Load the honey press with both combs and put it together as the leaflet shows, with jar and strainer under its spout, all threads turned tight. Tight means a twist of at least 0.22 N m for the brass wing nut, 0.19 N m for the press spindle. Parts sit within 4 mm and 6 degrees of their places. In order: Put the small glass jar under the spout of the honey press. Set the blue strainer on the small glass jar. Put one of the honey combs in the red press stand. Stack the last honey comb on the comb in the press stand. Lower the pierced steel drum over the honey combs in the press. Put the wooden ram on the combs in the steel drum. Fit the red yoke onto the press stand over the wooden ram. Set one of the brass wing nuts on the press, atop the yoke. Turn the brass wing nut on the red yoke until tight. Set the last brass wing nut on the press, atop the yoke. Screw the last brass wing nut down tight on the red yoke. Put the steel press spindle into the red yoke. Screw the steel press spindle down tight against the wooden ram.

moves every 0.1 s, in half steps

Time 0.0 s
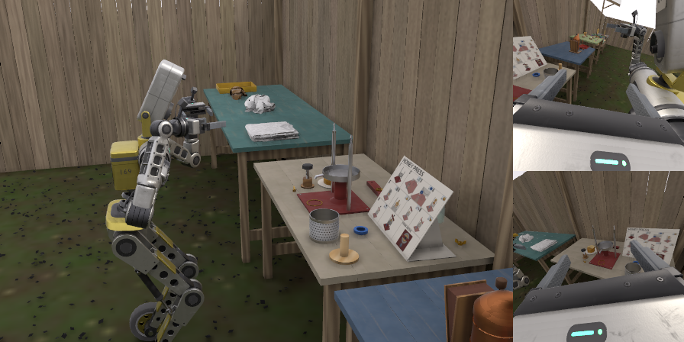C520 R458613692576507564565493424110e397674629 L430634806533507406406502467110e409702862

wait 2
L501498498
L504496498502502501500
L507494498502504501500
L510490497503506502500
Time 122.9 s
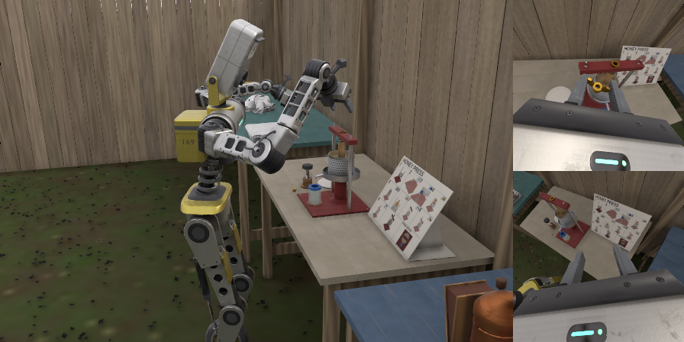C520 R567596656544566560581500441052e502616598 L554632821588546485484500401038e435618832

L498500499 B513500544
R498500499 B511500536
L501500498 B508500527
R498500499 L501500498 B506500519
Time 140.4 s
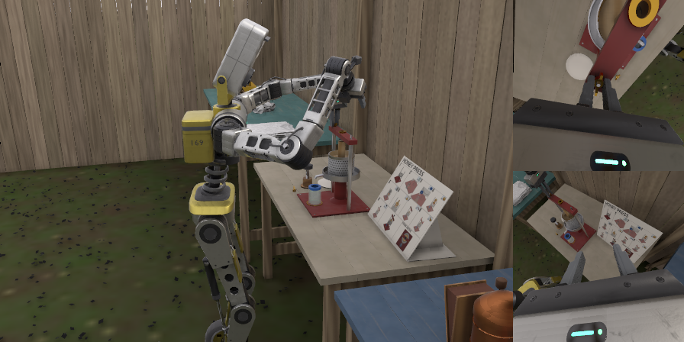C520 R578596668537566565587500450052e522616605 L585654823500600500406500467016e514611828

L500498503501610498500
L500498503501608498500
L502498501501608498500e497494500
L500498500501598498500
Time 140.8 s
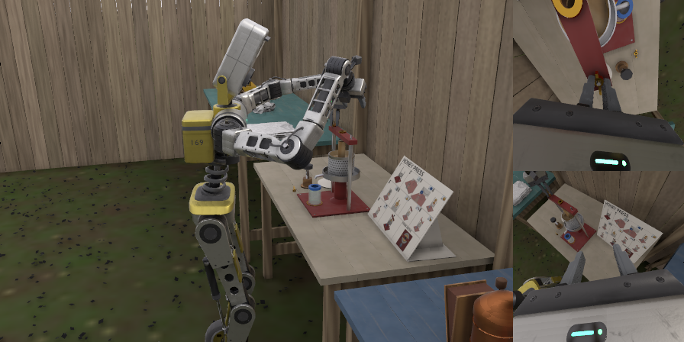C520 R578596668537566565587500450052e523616605 L585654823501600500411501545015e513611829

L498498499500576500500
L498498499500556500500
L498498499502542501500
L500500500502528501500
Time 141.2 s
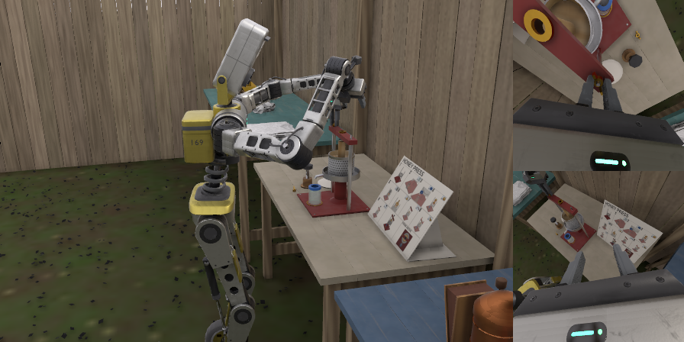C520 R578596668537566565587500450052e522616605 L585654823501600500433501575017e513611829

hold
hold
hold
L500498500500504500539
hold
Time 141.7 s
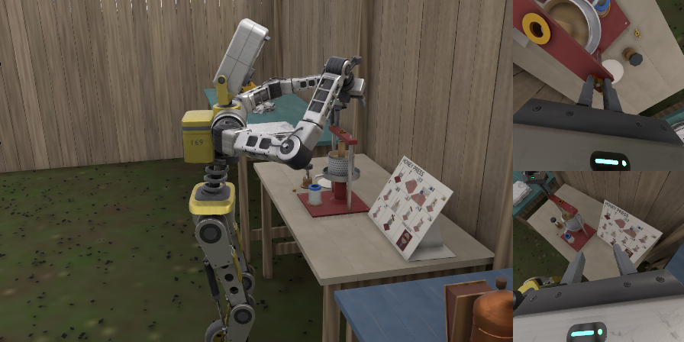C520 R578596668537566565587500450052e522616605 L585654823501600499435501576028e514611828

hold
hold
L499486502
L499460502
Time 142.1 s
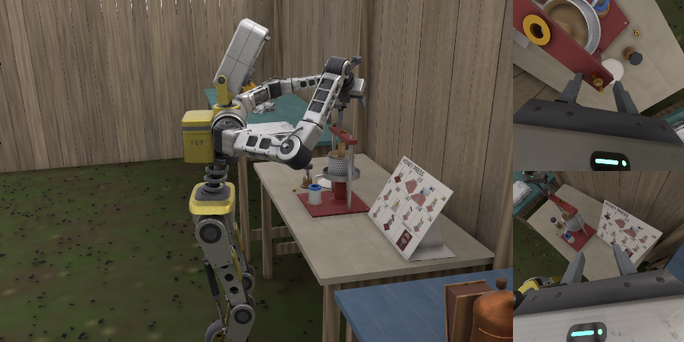C520 R578596668537566565587500450052e522616605 L585653823500600499436501577056e514610828

L487452500500490500500
L466466502500470500500
L450488506500454500503
L438506508500446500500
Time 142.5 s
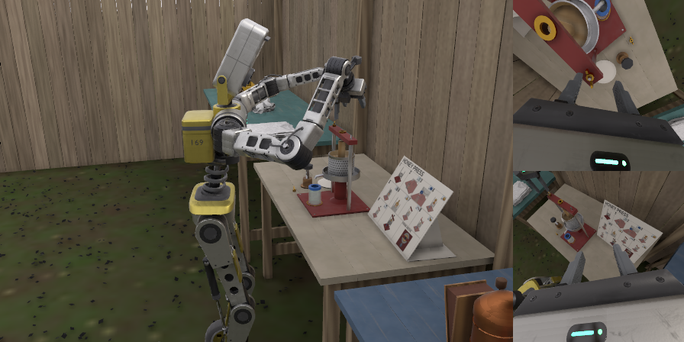C520 R578596668537566565587500450052e522616605 L579646824501600500422501563059e508609832

L437520507500442500500
L440530506499442502500
L443540509499442502500
L447552510499440502500
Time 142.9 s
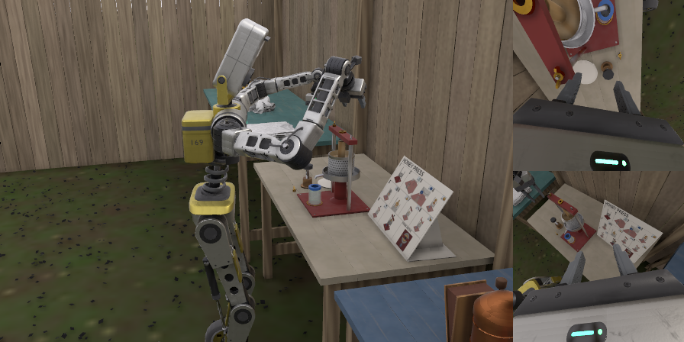C520 R578596668537566565587500450052e522616605 L565652825501600500403501523059e495613838

L451562511499440502500
L459574511500440500500
L463582512500440500500
L463588512499442502500
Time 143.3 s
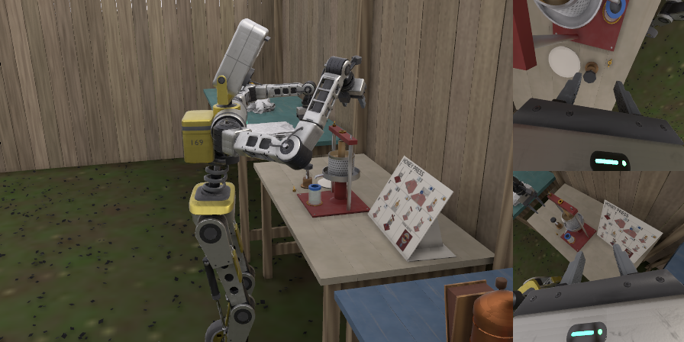C520 R578596668537566565587500450052e522616605 L555668828501600501403501477059e484617842

L465590513499442502500
L469588511500440500500
L471588511498440499500
L474588510498442499500
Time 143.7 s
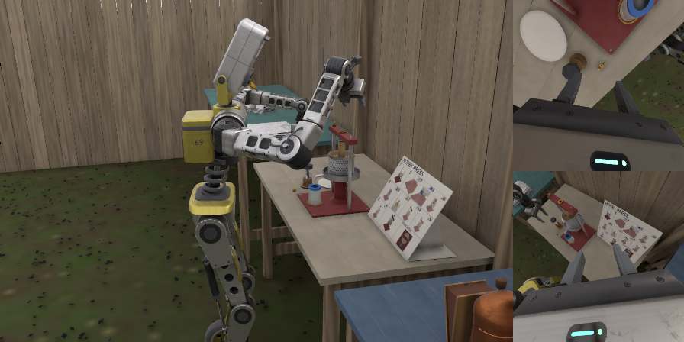C520 R578596668537566565587500450052e522616605 L548688830500600500422500437059e478620843

L476586512500442500500
L479586511500442500500
L483586509500440500500
L484584511500440500500
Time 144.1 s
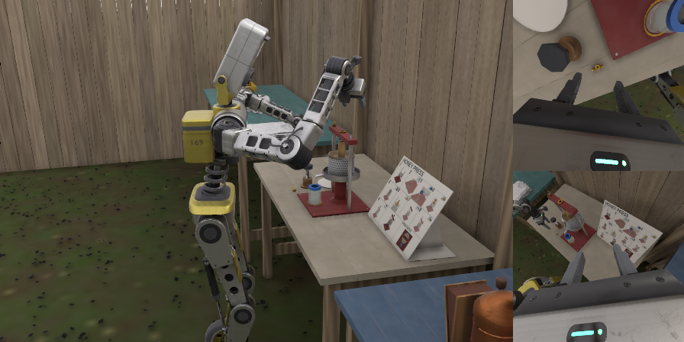C520 R578596668537566565587500450052e522616605 L543707833500600500458500409059e478622843

L485582509500442500500
L485580509500444500500e525512497
L487568507500452500500e526510495
L492548504501464498500
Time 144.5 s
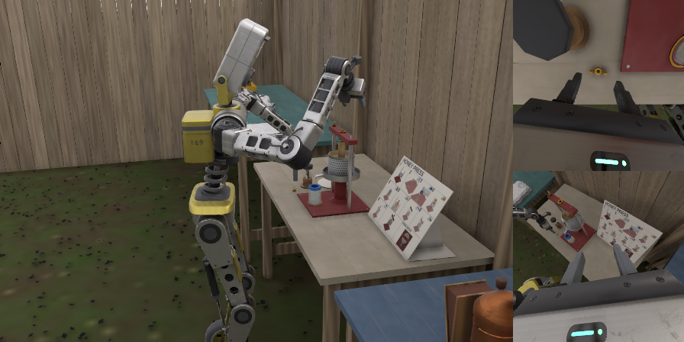C520 R578596668538566565587500450052e522616605 L540724835500600500498500400059e484625842

L493530502501478498500
L496512502500492500500
hold
hold
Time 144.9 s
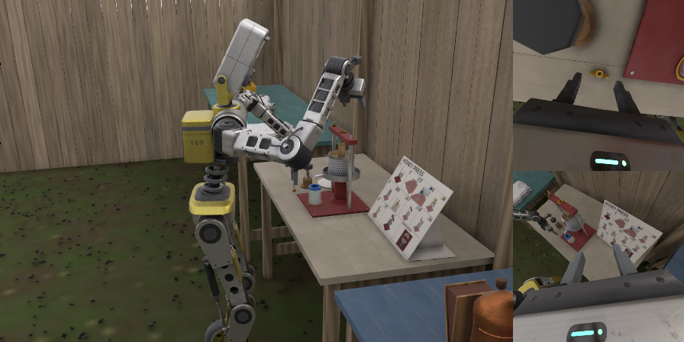C520 R578596668537566565587500450052e522616605 L539728835500600500508500400059e485626841

hold
L501524498
L500548497
L500550497
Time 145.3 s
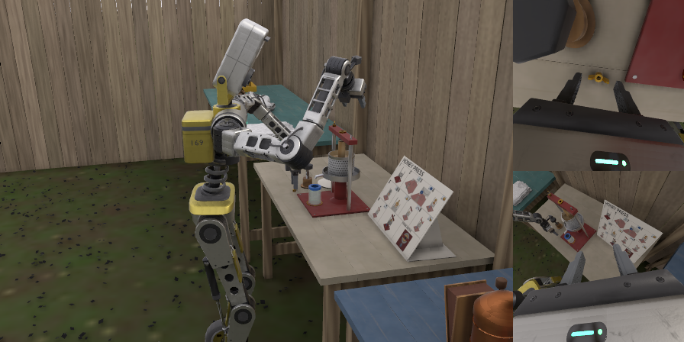C520 R578596668537566565587500450052e522616605 L539735834500600500508500400059e488628840

L500536500
L500520500
L500506500
hold
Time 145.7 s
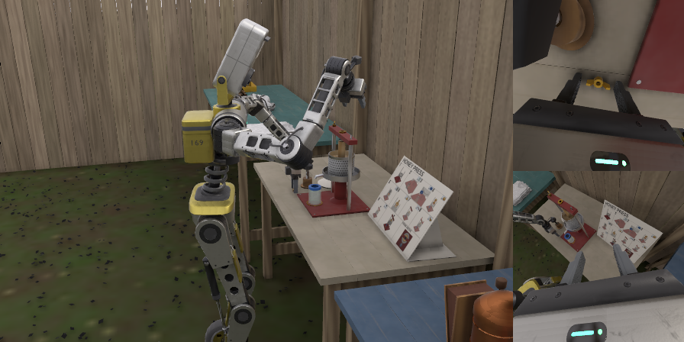C520 R578596668537566565587500450052e523616605 L539739834500600500508500400059e491630839

L499498502500500500460
L500500500498502499460
L500500500498500499460
L500500500500500500490
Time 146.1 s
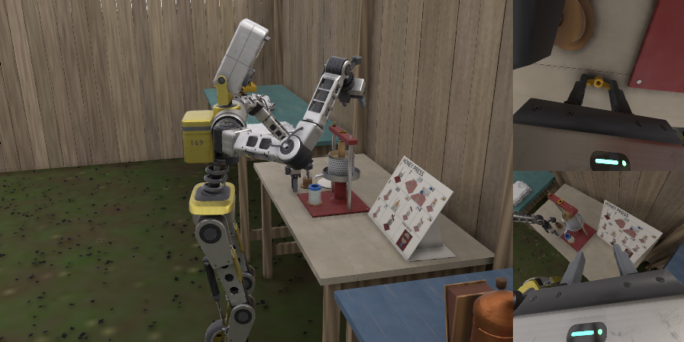C520 R578596668537566565587500450052e523616605 L539739834500600500507499400039e491630839

L500500500502500501490
L500500500500500500490
hold
hold
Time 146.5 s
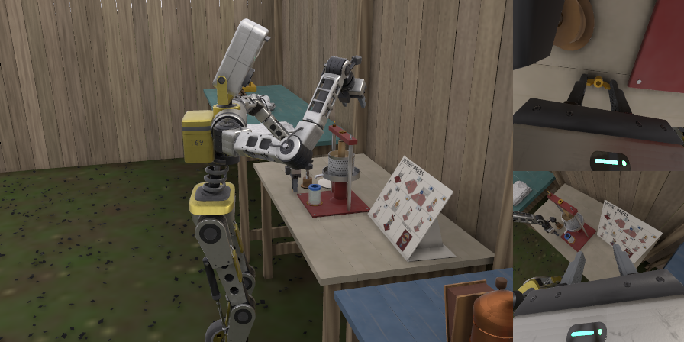C520 R578596668537566565587500450052e523616605 L539739834500600500507500400039e491630839

hold
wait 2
L500470497
L502440491500498500500
L508422471500496500500
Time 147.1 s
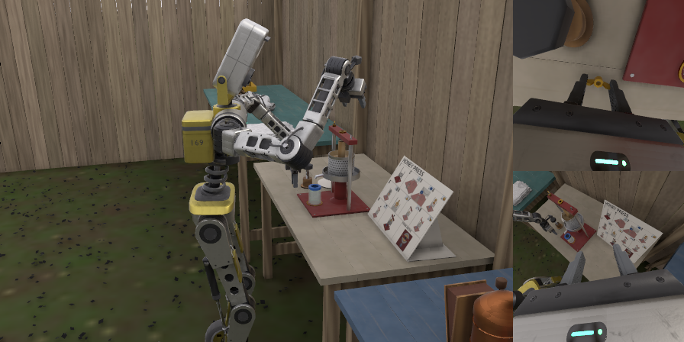C520 R578596668537566565587500450052e523616605 L539730833501600500508500400039e487627841

L511416450500494500500
L514412440500490500500
L516412437499490502500
L519412436499490502500
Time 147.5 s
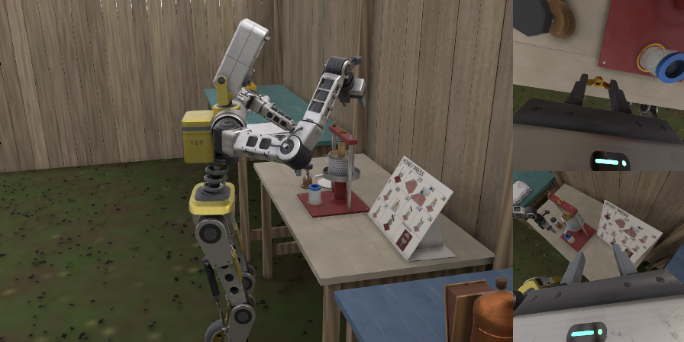C520 R578596668537566565587500450052e523616605 L543710820501600500515500401039e482623842

L522414439499490502500
L526414440500488500500
L530416438500488500500e535486494
L538418438499488502500e550484491
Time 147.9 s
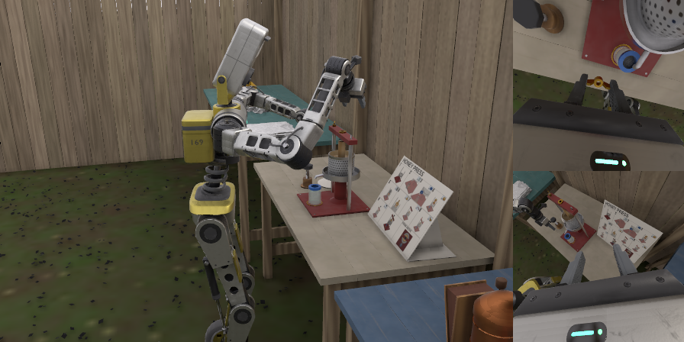C520 R578596668537566565587500450052e522616605 L549691806501600500524500403039e486621841

L542418439499488502500e555484484
L545420441500486500500e560480478
L550420442500486500500
L552422442500486500500
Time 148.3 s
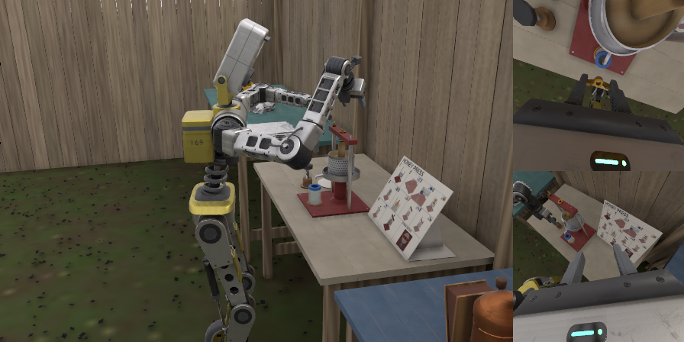C520 R578596668538566565587500450052e522616605 L560673793500600500534500406039e499616837

L554424443500486500500
L560428445498486499500
L567432446498484499500
L575438449500484500500
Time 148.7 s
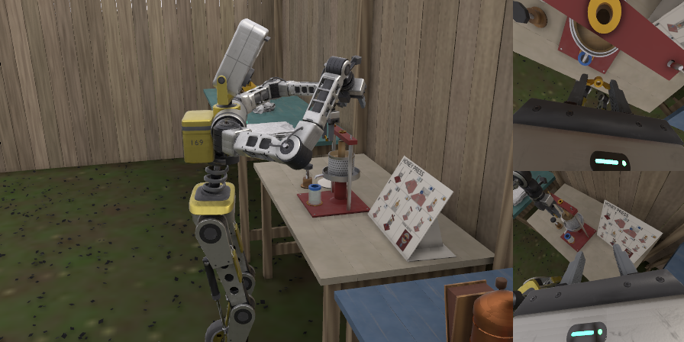C520 R578596668538566565587500450052e522616605 L574657781501600500545500411039e515610827

L581444451500486500500
L582448452500486500500
L580454456500486500500
L563476468500488497500
